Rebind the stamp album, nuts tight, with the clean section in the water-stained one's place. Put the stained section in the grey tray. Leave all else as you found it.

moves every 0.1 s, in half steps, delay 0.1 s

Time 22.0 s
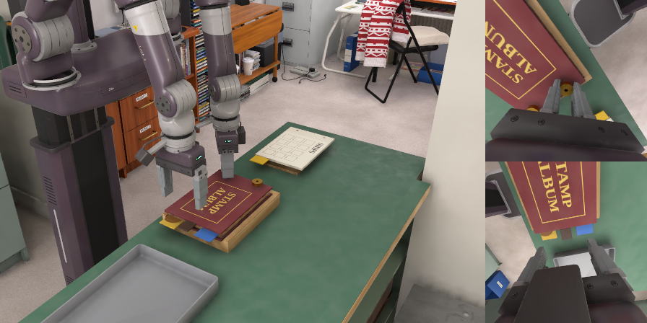C531 R471662478500600500583500445081e445543497 L494677532500600501477499597023e482554552

L498498501498382501500
L498498501498380501500
L498498501498382501500
L498498501498396501500
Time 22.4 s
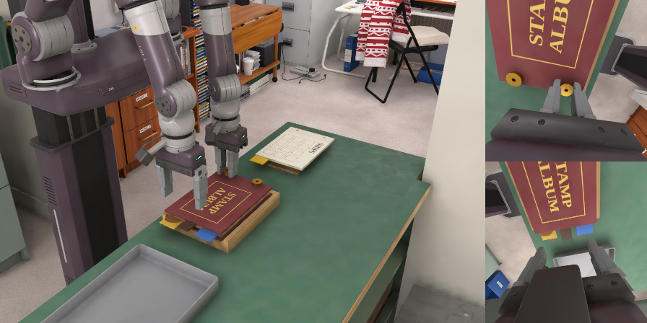C531 R471662478500600500583500445081e445543497 L494677532500600501410500543023e482555552

L498498501498414499500
L500498500498438499500
L500498500498460501515
L500498500498480501500
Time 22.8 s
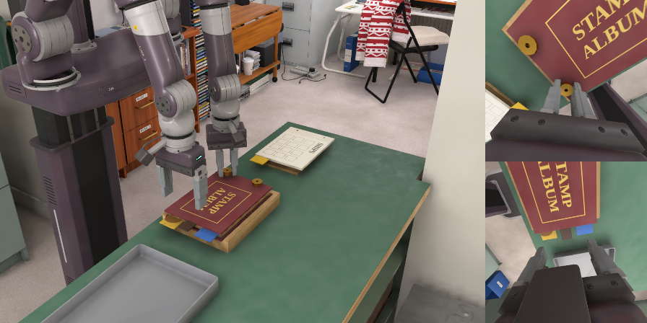C531 R471662478500600500583500445081e445543497 L494677532500600501402500480023e481554552

hold
hold
L499498502500508500500
L499498502500548500500
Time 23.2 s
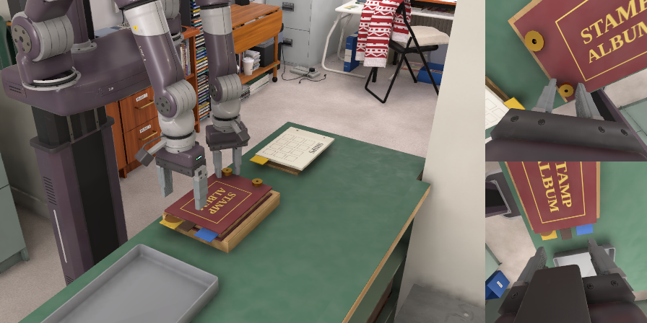C531 R471662478500600500583500445081e445543497 L494677531500600500404500471038e482554552

L499498502499592498500
L499498502499614498500
L499498502501620498500
L499500502502620499500
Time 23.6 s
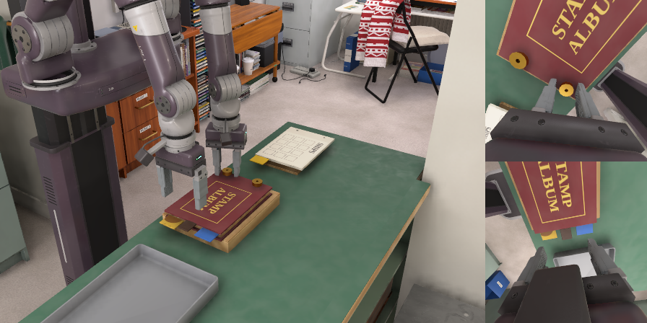C531 R471662478500600500583500445081e445543497 L494677531500600500404500527038e482554552

L499500502500618500500
L499498502500618500500
L499498502500618500500
L498498501500618500500
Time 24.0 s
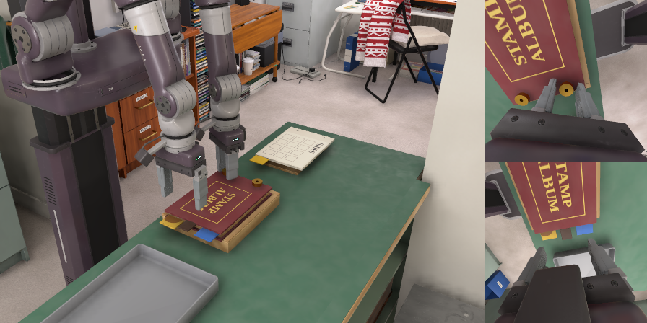C531 R471662478500600500583500445081e445543497 L494677532500600500451500587038e482554552

L498498501499618498500
L499498502499620498500
L499498502502620499500
L501498502502618499500
